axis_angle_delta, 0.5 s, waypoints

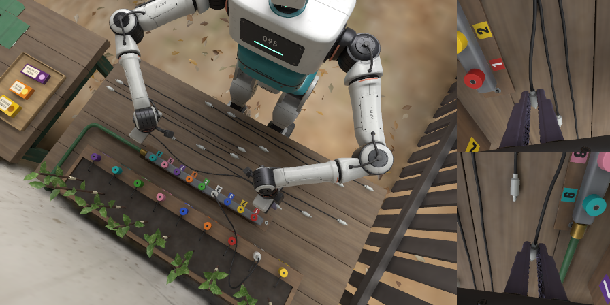R 522 -312 69, 2 -35 -94, 100 -3 3, 11. L 516 270 63, 6 34 -94, -100 8 -3, 12. Base. Camera 632 154 1040, -20 -13 -97, -50 86 -2

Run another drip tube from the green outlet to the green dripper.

right position: 1.7 1.3 6.5; rotation: 0.86 -0.34 -0.37 20.4; gripper: 0.0
left position: 0.6 -3.0 4.8; rotation: -0.86 -0.29 0.41 20.9; gripper: 0.0
base: 0.0 0.0 0.0
